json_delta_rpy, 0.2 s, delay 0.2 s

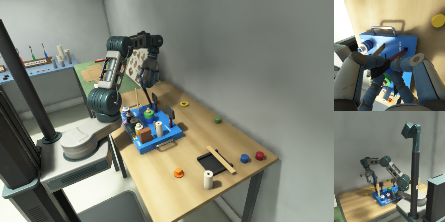R 496 260 183, -41 -18 -90, 66 -73 -16, 23, tips 0 -27 158, 16 0 153, 0 15 153, -27 0 158. Base. Camera 132 -776 676, 35 77 -53, 88 -46 -8

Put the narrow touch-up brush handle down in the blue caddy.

{"arm": {"position": {"x": -3.8, "y": 3.1, "z": -3.9}, "grip": 0.05}}
